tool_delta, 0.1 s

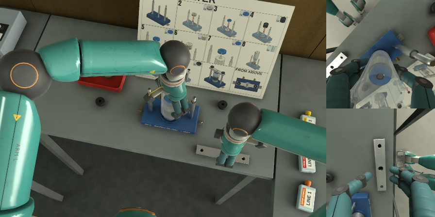R 176 853 252, 0 100 0, -21 0 -98, 40, tips 0 -29 146, 12 28 147, -12 28 147. L 22 802 377, -1 100 1, -55 -1 84, 49, tips 0 33 145, 12 -33 146, -12 -33 147. Base. Camera 905, 0 91 41, 100 0 0

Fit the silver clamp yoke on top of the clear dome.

R500500500500500500501t500500500i500500500m500500500 L501500502500500500485t500472491i500522495m500523495
